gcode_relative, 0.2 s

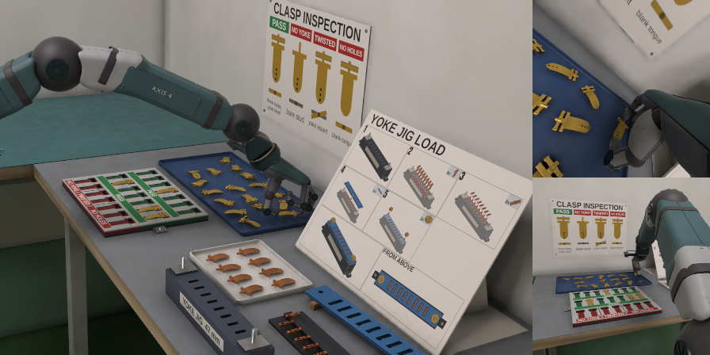R 149 -739 12, -7 -1 -100, 20 -98 0, 26, tips 16 18 107, 16 75 107, 6 44 66. Base. Camera -1359 -509 672, 93 -11 -35, -10 -99 6

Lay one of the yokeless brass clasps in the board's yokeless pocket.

G91 G1 X9.3 Y28.1 Z9.7 A-0.1 B-0.9 C-0.5 S10.9
M100 (middle) 0.0 1.0 -1.5
